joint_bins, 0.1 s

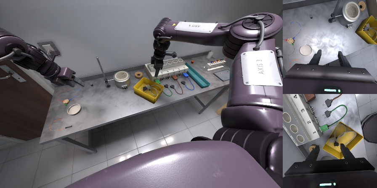R joints 116 39 -124 76 -71 16 -126, 616 -307 1026, 17 -3 -98, -94 31 -17, 70. L joints 118 43 -114 89 -65 22 118, 591 187 1078, 21 -27 -94, -40 -90 17, 56. Torso joints 748. Camera 128 -26 1453, 59 -21 -78, -33 -94 0

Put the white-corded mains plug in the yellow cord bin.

131 132 127 129 127 127 126 163 128 128 128 128 128 128 128 129 128
